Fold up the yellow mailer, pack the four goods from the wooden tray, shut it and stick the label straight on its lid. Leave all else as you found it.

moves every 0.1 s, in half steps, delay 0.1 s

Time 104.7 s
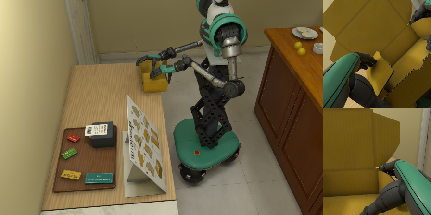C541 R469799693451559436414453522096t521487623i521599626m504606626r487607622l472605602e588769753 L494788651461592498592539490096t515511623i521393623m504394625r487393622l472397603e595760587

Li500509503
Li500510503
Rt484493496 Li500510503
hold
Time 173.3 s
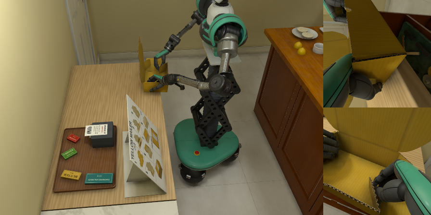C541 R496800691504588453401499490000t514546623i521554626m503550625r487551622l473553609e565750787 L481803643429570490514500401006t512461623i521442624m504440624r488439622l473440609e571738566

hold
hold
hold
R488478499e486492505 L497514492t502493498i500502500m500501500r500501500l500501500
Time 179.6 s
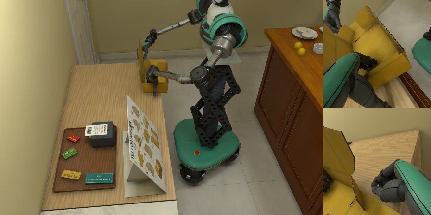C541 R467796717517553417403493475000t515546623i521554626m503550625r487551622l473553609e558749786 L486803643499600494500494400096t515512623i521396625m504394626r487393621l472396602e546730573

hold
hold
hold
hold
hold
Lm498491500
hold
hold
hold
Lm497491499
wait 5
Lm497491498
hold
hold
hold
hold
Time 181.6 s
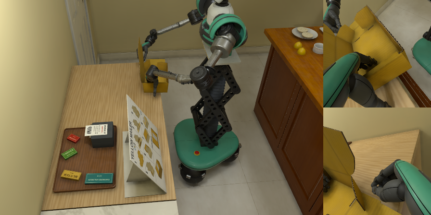C541 R466796717517553417403493475000t515546623i521554626m503550625r487551622l473553609e558749786 L486804643499600494501494400096t515512623i521396625m503391624r487393621l472396602e546730573

Lm498494500
Lm498495500
hold
hold
Lm499496501
hold
Lm499497501
hold
Lm499497501
hold
Lm499498501
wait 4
Lm499498500
Lm499499500
hold
Lm499499501
hold
hold
Lm499500501
hold
hold
Lm499500502
hold
Lm499500502
hold
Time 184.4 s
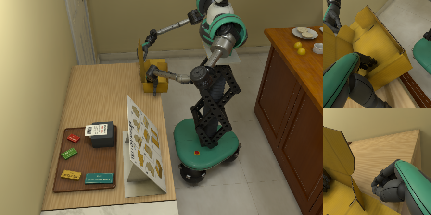C541 R466796717517553417403493475000t515546623i521554626m503550625r487551622l473553609e558749786 L485803644499600494501494400096t515512623i521396625m504393625r487393621l472396602e546730573

hold
Lm499500501
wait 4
R509502487
R523504472500502500500
R529502467504504500500 Lm499501501
R529500469510508501500
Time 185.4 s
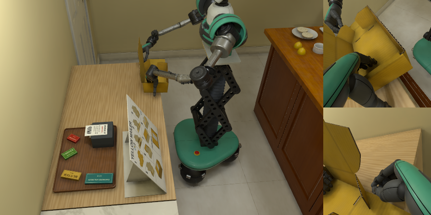C541 R470796714516553417403493476000t515546623i521554626m503550625r487551622l473553609e559749787 L485803644499600494501494400096t515512623i521396625m504393625r487393621l472396602e546730573

R527496470516512501500
R527494470520514502500
R521494474520512500500e479446536
R514494475516510500500e482464520
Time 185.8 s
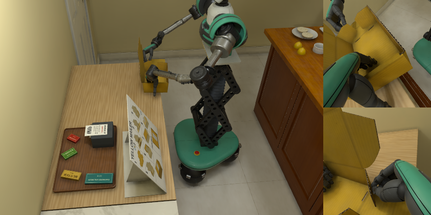C541 R476796708509564423401494484000t515546623i521554626m503550625r487551622l473553609e561742794 L486803644499600494501494400096t515512623i521396625m504393625r487393621l472396602e546730573

R512494475514508501500e500496504
R513494473514512501500e523528486
R511496471514522499500e548564462
R507498469512532499500e564582440
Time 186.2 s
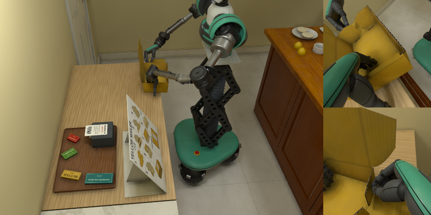C541 R479795703503571430400495491000t515546623i521555626m503550625r487551622l473553609e560740795 L485803644499600494501494400096t515512623i521396625m504394625r487393621l472396602e546731573

R505502472506538499500
R500502474502540500500
R498504474502540500500
R496506474502540498500i500492497
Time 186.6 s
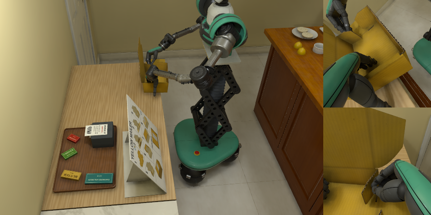C541 R479794696485574434402495517000t515546623i521555626m503550625r487551622l473553609e574757781 L486803644499600494501494400096t515512623i521396625m504394625r487393621l472396602e546730573

R492506473500538498500
R490506473500538498500e536538395
R488508473500540498500e521528406
R488506477500534498500e509518427
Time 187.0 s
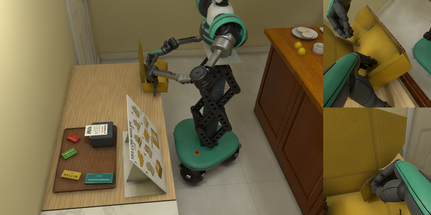C541 R477794691467574441410495544000t515546623i521554625m503550625r487551622l473553609e584767759 L486803644499600494501494400096t515512623i521396625m504393625r487393621l472396602e546730573

R491504487e502508460
R496504496502506498500e501502486
Re500502496
hold
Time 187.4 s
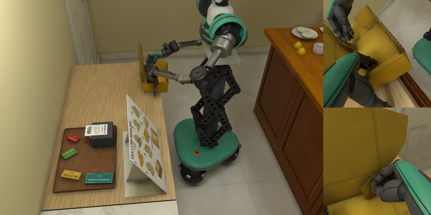C541 R476794689461574446416495554000t515546623i521554625m503550625r487551622l473553609e585770750 L486803644499600494501494400096t515512623i521396625m504393625r487393621l472396602e546730573

R498504500500500500500
Lm500501501
hold
Lm500501502
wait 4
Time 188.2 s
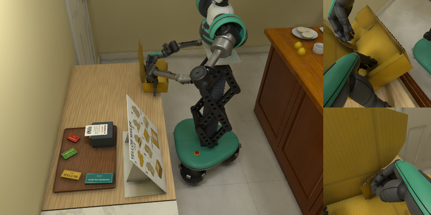C541 R476795689461574446416495554000t515546623i521554625m503550625r487551622l473553609e586770749 L485803644499600494501494400096t515512623i521396625m504393625r487393621l472396602e546730573

hold
hold
Lm500501501
hold
hold
Lm499502501
hold
hold
hold
hold
hold
hold
hold
hold
hold
hold
Lm500502502
hold
hold
hold
hold
hold
hold
hold
hold
hold
hold
hold
Lm499502501
hold
hold
hold
hold
hold
hold
hold
hold
hold
Lm500502502
hold
hold
hold
hold
hold
hold
hold
hold
hold
hold
hold
hold
Lm499502501
hold
hold
hold
hold
hold
Lm499502502
hold
hold
hold
hold
hold
hold
hold
Lm500501501
hold
hold
hold
Lm500502502
hold
hold
hold
hold
hold
hold
hold
Lm499502501
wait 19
Lm500502502
hold
hold
hold
hold
hold
hold
hold
hold
hold
hold
Lm499501501
hold
hold
hold
hold
hold
hold
hold
hold
hold
hold
hold
hold
hold
hold
Lm500502502
hold
hold
hold
Lm499502501
hold
hold
hold
hold
hold
hold
hold
hold
hold
hold
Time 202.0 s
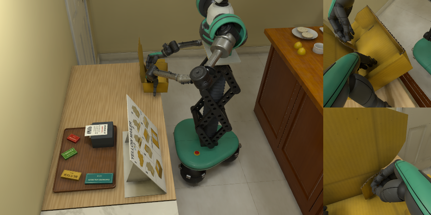C541 R476795689461574446416495554000t515546623i521554625m503550625r487551622l473553609e586770749 L485803644499600494501494400096t515512623i521396625m504394625r487393621l472396602e546730573

hold
hold
hold
Lm500502502
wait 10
Lm499502501
hold
hold
hold
hold
hold
hold
R514480499
R528458499
R528446497
R521442490502502502500t502511496e504498498
